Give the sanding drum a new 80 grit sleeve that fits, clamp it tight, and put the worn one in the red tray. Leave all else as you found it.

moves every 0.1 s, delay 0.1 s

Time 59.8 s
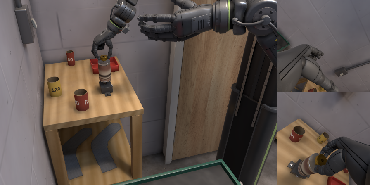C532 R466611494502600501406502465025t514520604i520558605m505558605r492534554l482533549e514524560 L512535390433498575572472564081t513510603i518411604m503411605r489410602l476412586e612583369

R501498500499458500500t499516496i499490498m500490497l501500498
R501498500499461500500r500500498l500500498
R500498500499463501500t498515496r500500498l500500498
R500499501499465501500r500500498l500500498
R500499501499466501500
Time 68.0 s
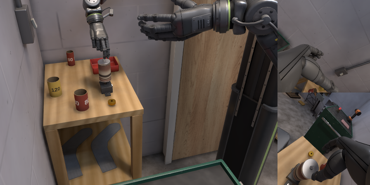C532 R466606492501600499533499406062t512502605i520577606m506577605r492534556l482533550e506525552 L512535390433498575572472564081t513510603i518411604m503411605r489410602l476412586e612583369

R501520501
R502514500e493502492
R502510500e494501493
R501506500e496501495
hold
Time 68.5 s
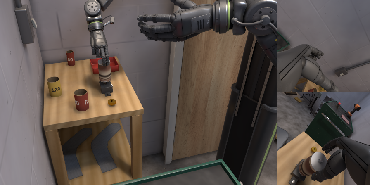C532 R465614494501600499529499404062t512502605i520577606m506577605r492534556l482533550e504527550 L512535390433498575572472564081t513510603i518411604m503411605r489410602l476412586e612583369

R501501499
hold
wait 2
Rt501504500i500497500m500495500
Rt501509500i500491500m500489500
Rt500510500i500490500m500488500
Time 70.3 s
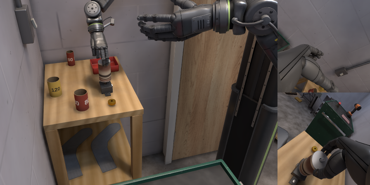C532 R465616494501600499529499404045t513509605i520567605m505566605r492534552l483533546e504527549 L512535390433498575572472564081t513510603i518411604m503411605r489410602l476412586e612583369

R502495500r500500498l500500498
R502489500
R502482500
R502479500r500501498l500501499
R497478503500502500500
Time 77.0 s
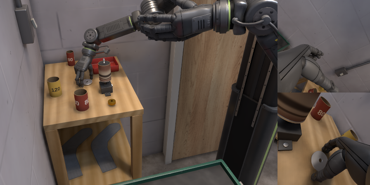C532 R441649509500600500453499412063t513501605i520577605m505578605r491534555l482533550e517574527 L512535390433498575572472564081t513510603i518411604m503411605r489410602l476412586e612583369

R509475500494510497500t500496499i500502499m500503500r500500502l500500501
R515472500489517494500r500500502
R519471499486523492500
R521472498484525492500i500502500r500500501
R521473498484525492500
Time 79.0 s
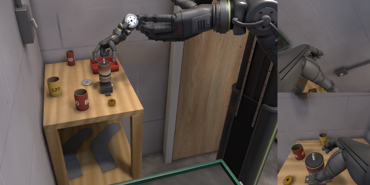C532 R466619498495575434400500508063t512502604i520577605m505577605r492534555l482533550e565586537 L512535390433498574572472564081t513510603i518411604m503411605r489410602l476412586e612583369

R501508492
R501506495
R501504497
hold
hold
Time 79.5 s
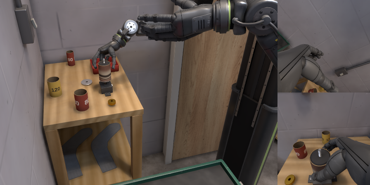C532 R465623495495575434400500508063t512502604i520577605m505577605r492534555l482533550e564587535 L512535390433498575572472564081t513510603i518411604m503411605r489410602l476412586e612583369

hold
R501499500t500503500i500497500m500497500
Rt500509500i500491500m500492500
Rt500512500i500488500m500488500
Rt500501500i500499500m500498500
Rt500505500i500499500m500499500r500500499
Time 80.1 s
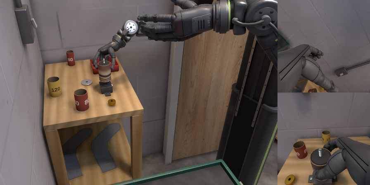C532 R465623495495575434400500508047t512509605i520568605m505569605r492534555l482533550e564587535 L512535390433498575572472564081t513510603i518411604m503411605r489410602l476412586e612583369

Rt501510499i499497500m500497499r500500498l500500498
Rt501513499i499494500m500494499r500500497l501500498
hold
Rt501513498i500493499m500493499r500500498l501501498
Rr500500498
Rm500494499r500500498l500500498
Rr500500498l500500498
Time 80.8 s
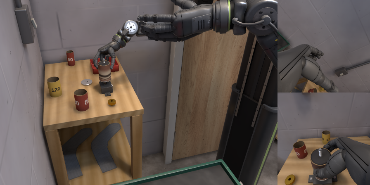C532 R465623495495575434400500508045t513510604i520567605m505568605r492534551l482534546e564587535 L512535390433498575572472564081t513510603i518411604m503411605r489410602l476412586e612583369

R501496500
R501485500t500513499i499495500r500501498l500500498
R501471500e500499502
R501457500
R501450501
R501451501r500501499l500501499
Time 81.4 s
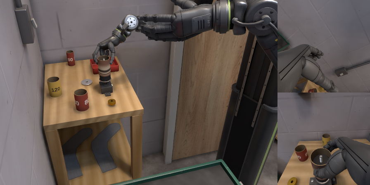C532 R465613495495575434400500508045t512510604i520568605m505568605r492534549l482533544e564586537 L512535390433498575572472564081t513510603i518411604m503411605r489410602l476412586e612583369

R501455501
R501459505499502500500
R500461512499505500500
R498466528499508500500r500501499l500501500
R495472544500512501500
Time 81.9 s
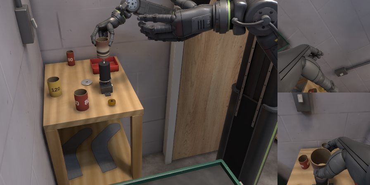C532 R465596497493575434401500510045t512511604i520568605m505568605r492535548l482534543e562585540 L512535390433498575572472564081t513510603i518411604m503411605r489410602l476412586e612583369

R493481558500515501500
R493490565500517500500
R493499567500518500500
R492507566500519500500
R493519562500520500500
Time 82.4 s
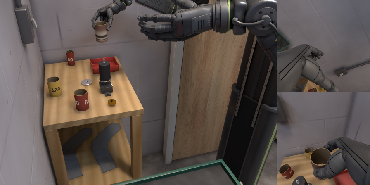C532 R462588520479574436405500531045t512511604i520568605m505568605r492536547l481535543e564582545 L512535390433498575572472564081t513510603i518411604m503411605r489410602l476412586e612583369

R494531556500520500500
R496545545500520500500
R498556534501520500500
R499563522501519500500
R500564514501517500500
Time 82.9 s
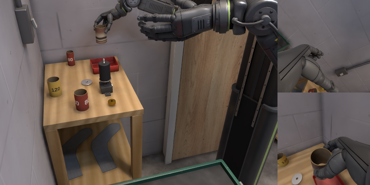C532 R458602543462574444418501557045t512511604i520568605m505568605r492536547l481535543e567584540 L512535390433498575572472564081t513510603i518411604m503411605r489410602l476412586e612583369

R501558508501515500500
R502548505501512500500
R502530502
R502515500
hold
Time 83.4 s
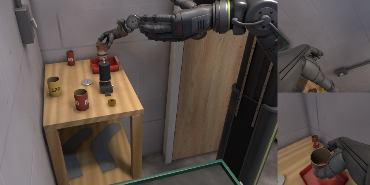C532 R457624548452574453431500572045t512511604i520568605m505568605r492536547l481535543e567590529 L512535390433498574572472564081t513510603i518411604m503411605r489410602l476412586e612583369

R501501499500501500500
hold
hold
R501499500
R501502500
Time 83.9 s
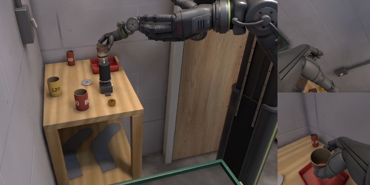C532 R457626547451574454432500573045t512511604i520568605m505568605r492536547l481535543e566591528 L512535390433498575572472564081t513510603i518411604m503411605r489410602l476412586e612583369

R500509500502500499500
R500516500502500498500
R500522500
R500520500
R501516500
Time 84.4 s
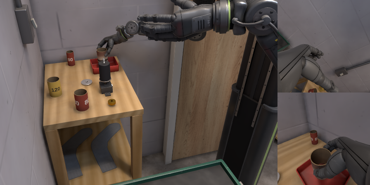C532 R457632547452576455432500573045t512511604i520568605m505568605r492536547l481535543e565591527 L512535390433498575572472564081t513510603i518411604m503411605r489410602l476412586e612583369

R501511500
R502508500
R501505500
hold
R501501500
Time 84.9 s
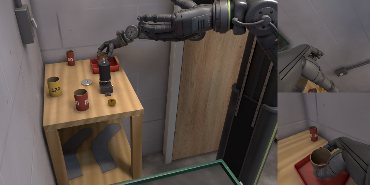C532 R457636547452576455432500573045t512511604i520568605m505568605r492536547l481535543e564591527 L512535390433498575572472564081t513510603i518411604m503411605r489410602l476412586e612583369

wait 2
Rt501510499i500496499m500496499
Rt500503500i500499500m500499500
Rt500499500i500501500m500501500
Rt500499500i500501500m500501500
Rt500498500i500502500m500502500
Rt500498500i500502500m500502500
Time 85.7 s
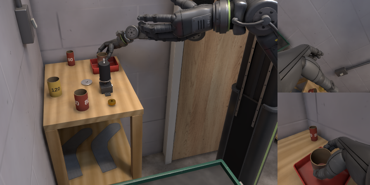C532 R457637547452576456432500573049t512508605i520570605m505571605r492536547l481535543e564591527 L512535390433498575572472564081t513510603i518411604m503411605r489410602l476412586e612583369

Rt500494500i500505500m500505500r500499501l500500501
Rt500494500i500506500m500506500
Rr500498505l501498504
Rr500499504l501497504
Rl501499504
Rr500500502l500500503
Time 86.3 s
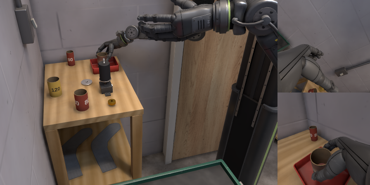C532 R457637547452576456432500573062t512502605i520576605m505577605r492534551l482533547e564591527 L512535390433498575572472564081t513510603i518411604m503411605r489410602l476412586e612583369

R502497501
R507489506r500500502
R513480511l500500501
R517471512500499500500r500500502
R515464509501498500500
R509455498502496499500
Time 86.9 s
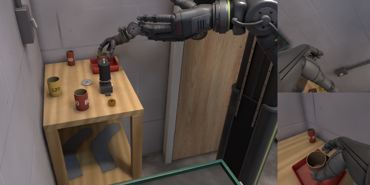C532 R460631550453576456432500573062t512502605i520576605m505577605r492534554l482533550e568590529 L512535390433498575572472564081t513510603i518411604m503411605r489410602l476412586e612583369

R502448485503494499500
R496449468503492498500
R493456455503491498500
R490468444503490498500
R489479438504489497500
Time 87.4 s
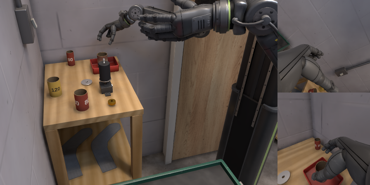C532 R461612542458579455426499567062t512502605i520576605m505577605r492534555l482533550e570589531 L512535390433498574572472564081t513510603i518411604m503411605r489410602l476412586e612583369

R489488435504490498500
R489494433503490498500
R489497433503491498500e480504489
R489498433503491498500e477502491
R489499433503491498500
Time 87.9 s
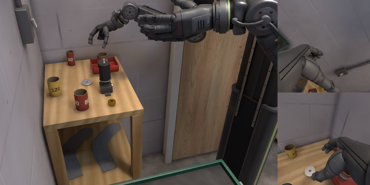C532 R456606514468583454417498555062t512502605i520576605m505577605r492534555l482533550e562592524 L512535390433498574572472564081t513510603i518411604m503411605r489410602l476412586e612583369

R489501434503491498500
R489507434503490497500
R489514436504490497500e475502475
R490524440504490497500e475499486
R491532447504490498500e479498489
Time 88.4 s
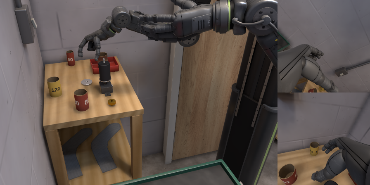C532 R451609486478587455410499543062t512502605i520576605m505577605r492534555l482533550e552593516 L512535390433498574572472564081t513510603i518411604m503411605r489410602l476412586e612583369

R493536460503492498500e485499490
R496535472502493499500
R499525485501496499500
hold
R501503499
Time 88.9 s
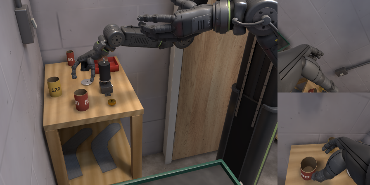C532 R448623469485589457405500533062t512502605i520576605m505577605r492534555l482533550e545593511 L512535390433498574572472564081t513510603i518411604m503411605r489410602l476412586e612583369

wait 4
R500500501
hold
hold
hold
R499509496
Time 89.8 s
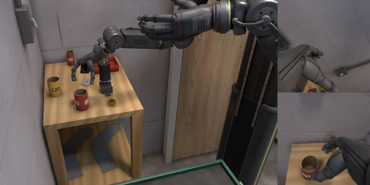C532 R448624468485589457405500532062t512502605i520576605m505577605r492534555l482533550e545593511 L512535390433498575572472564081t513510603i518411604m503411605r489410602l476412586e612583369

R498519491
R497527487e494499493
R497527486e491498497
R497523489e491497498
R498517492
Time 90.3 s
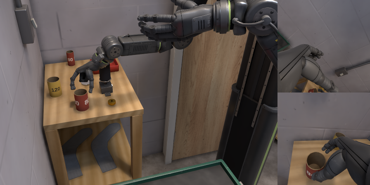C532 R446634464486589457405500532062t512502605i520576605m505577605r492534555l482533550e543593509 L512535390433498574572472564081t513510603i518411604m503411605r489410602l476412586e612583369

R499512494
R499508496
hold
R501502499
R501500500
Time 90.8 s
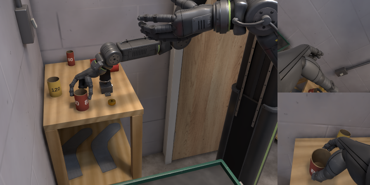C532 R445637462485589457405500532062t512502605i520576605m505577605r492534555l482533550e542592507 L512535390433498574572472564081t513510603i518411604m503411605r489410602l476412586e612583369

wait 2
Rt500505500i500495500m500494500
Rt500511500i500489500m500489500
Rt500512500i500488500m500488500
Rt500502500i500499500m500499500
Rt501505500i499500500m500499500r500500499l500500499
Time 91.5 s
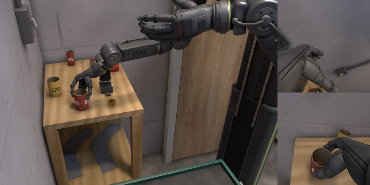C532 R445638462485589457405500532046t512509605i520567606m505568605r492534555l482533550e542592507 L512535390433498575572472564081t513510603i518411604m503411605r489410602l476412586e612583369

Rt501510499i499498500m500497499r500500497l501500498
Rt501511499i500495500m500495499
Rt500512498i500492499m500492498l501500498
Rr500500498l500500498
Rm500492499r500500498
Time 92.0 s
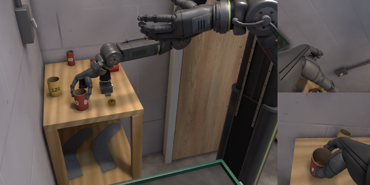C532 R445638462485589457405500532045t513511604i520568606m505568605r492534552l483533548e542592507 L512535390433498575572472564081t513510603i518411604m503411605r489410602l476412586e612583369

Rt501513499m500493499r500500498l500500498
Rm500494499r500500498
R501494501
R501485501r499501498l500501498
R502471502500498500500
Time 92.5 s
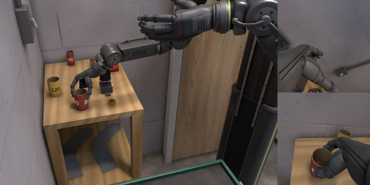C532 R445637462485589457405500532044t512510604i520567605m505567605r492534549l482533545e542592507 L512535390433498575572472564081t513510603i518411604m503411605r489410602l476412586e612583369

R503457504500496500500
R504445506500495500500
R504437507499494500500r500501499l500501499
R508435512499493500500e489492525
R513437520500492500500
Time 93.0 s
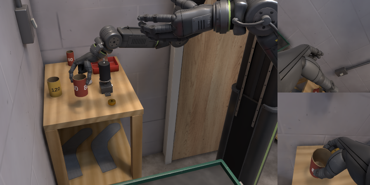C532 R446619463487589456404500528044t512510605i520567605m505567605r491535548l482534543e541591512 L512535390433498575572472564081t513510603i518411604m503411605r489410602l476412586e612583369

R520446532500491500500
R527459543500490500500
R531473551500491500500
R534485555500492500500
R532493552500493500500
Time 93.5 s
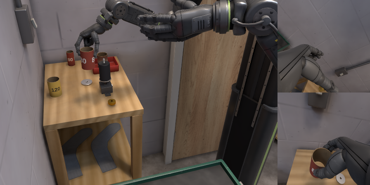C532 R455598477492589455401500516044t512510605i520567605m505567605r491536547l482535543e543587529 L512535390433498575572472564081t513510603i518411604m503411605r489410602l476412586e612583369

R529497546500494500500
R521499533500495500500
R512500519
R505500507
hold
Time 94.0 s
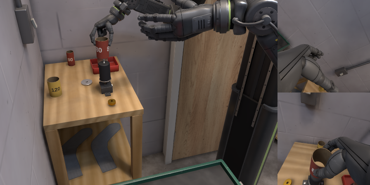C532 R465596495496589454400499507044t512510605i520567605m505567605r491536547l482535543e555582543 L512535390433498575572472564081t513510603i518411604m503411605r489410602l476412586e612583369

hold
hold
hold
hold
hold
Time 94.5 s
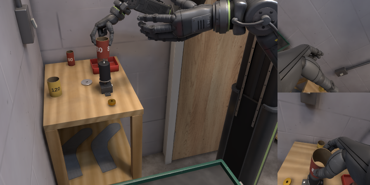C532 R465597495496589454400500507044t512510605i520567605m505567605r491536547l482535543e556582543 L512535390433498575572472564081t513510603i518411604m503411605r489410602l476412586e612583369

hold
R502499500
hold
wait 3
R501509499501500499500
R501517498503500499500
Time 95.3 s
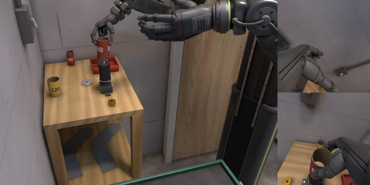C532 R466597495497589455400500507044t512510605i520567605m505567605r491536547l482535543e556582543 L512535390433498575572472564081t513510603i518411604m503411605r489410602l476412586e612583369

R501520498
R501516499
R501511499501500500500
R501508500
R501510500
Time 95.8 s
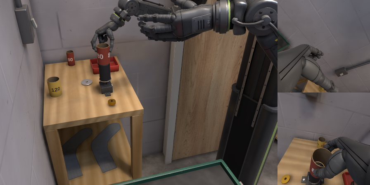C532 R466604495497590457400501507044t512510605i520567605m505567605r491536547l482535543e557583542 L512535390433498575572472564081t513510603i518411604m503411605r489410602l476412586e612583369

R501514500
R501522500
R502528500
R502531500
R501531500
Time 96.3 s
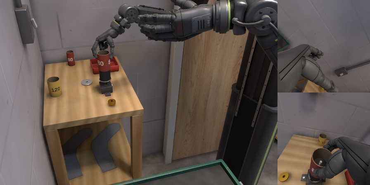C532 R466612495498590457400501507044t512510605i520567605m505567605r491536547l482535543e559584540 L512535390433498575572472564081t513510603i518411604m503411605r489410602l476412586e612583369

R501525500
R501518500
R501512500
R501509500
hold
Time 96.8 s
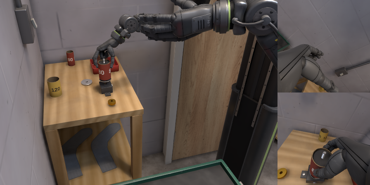C532 R465622495497590457400501507044t512510605i520567605m505567605r491536547l482535543e561586538 L512535390433498575572472564081t513510603i518411604m503411605r489410602l476412586e612583369

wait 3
Rt501507500i500497500m500497500
Rt500499500i500499500m500499500
Ri500501500m500501500
Rt500499500i500502500m500502500
Rt500499500i500503500m500502500
Rt500498500i500503500m500503500
Rt500493500i500508500m500508500r500500502l500499503
Rm500507500r500499503
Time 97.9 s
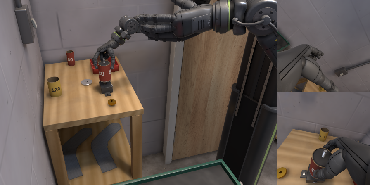C532 R466623495497590457400501507052t512507605i520571605m506571605r491536547l482535543e561586538 L512535390433498575572472564081t513510603i518411604m503411605r489410602l476412586e612583369

Rr500498504l501498505
Rr500499505l500500503
Rl500500502
Rr500500503l500500501
R502494503t501500500l500500501
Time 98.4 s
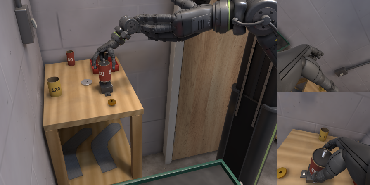C532 R465623495497590457400501507063t512501605i520577605m506577605r492534553l482534548e561586538 L512535390433498575572472564081t513510603i518411604m503411605r489410602l476412586e612583369

R502485508r500500502
R501476513r500500501l500500501
R498471516501499500500
R489475517503494501500
R476484517507486503500
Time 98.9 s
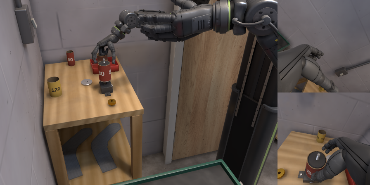C532 R465616498497590457400500507064t513501605i520577605m506577605r492534555l481534549e560584541 L512535390433498575572472564081t513510603i518411604m503411605r489410602l476412586e612583369

R465493516510479504500
R459500515511476505500
R461507514512476505500
R467517513512476505500
R475524510512476505500
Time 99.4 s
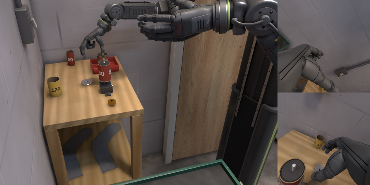C532 R452614505503595470402496479064t513501605i520577605m506577605r492534555l481534549e543574550 L511536390433498574572472564081t513510603i518411604m503411605r489410602l476412586e612583369

R482527507512475506500
R487530504512475506500
R491533503512475506500
R494536501512476505500
R496536501511478505500
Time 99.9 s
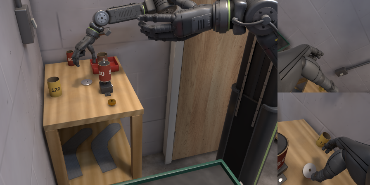C532 R443627509503599489417496444064t513501605i520577605m506577605r492534555l481534549e530570547 L512535390433498574572472564081t513510603i518411604m503411605r489410602l476412586e612583369

R498528500508484504500
R500516499505491503500
R501505500502496501500
R502500500
R502499500
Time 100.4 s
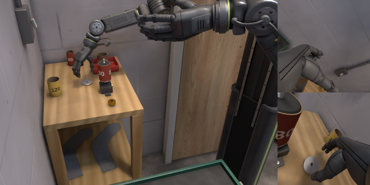C532 R441637509500600500432500427064t513501605i520577605m506577605r492534555l481534549e525572541 L511535390433498574572472564081t513510603i518411604m503411605r489410602l476412586e612583369

hold
R501501499
R502509499
R503517499
R503523499
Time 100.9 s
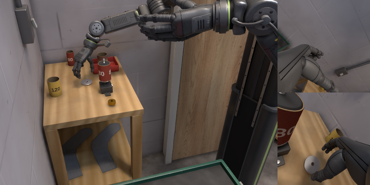C532 R441639509500600500432500427064t513501605i520577605m506577605r492534555l481534549e525572540 L512535390433498575572472564081t513510603i518411604m503411605r489410602l476412586e612583369

R502523499501501501500
R502519499
R502513500
R501508500
R501506500
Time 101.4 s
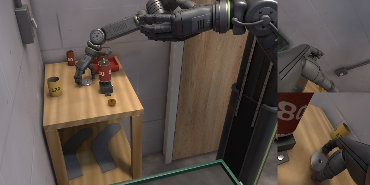C532 R442648509500600500431500428064t513501605i520577605m506577605r492534555l481534549e524575535 L512535390433498574572472564081t513510603i518411604m503411605r489410602l476412586e612583369

R501504500
hold
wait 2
Rt500502500i500497500m500497501l501499501
Rt500508500i500492500m500491501
Rt500512500i500488500m500488500
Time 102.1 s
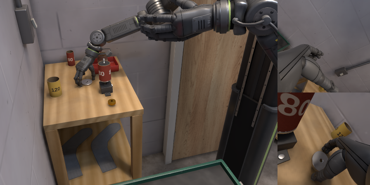C532 R442649509499600500431500428063t513501605i520577605m505577605r492534555l482533550e524575534 L512535390433498575572472564081t513510603i518411604m503411605r489410602l476412586e612583369

Rt500511500i500490500m500488500
Rt500504500i500495500m500495500
Rt500499500i499499500
Rt500505500i499497500m500498500r500500499l500500499
Rt500510499i499495499m500496499r500500498l500500498
Rt501513499i499494499m500495499r500500497l501500498
Rl501500498
Rt501513499i499493500m500494499r500500498l501500498
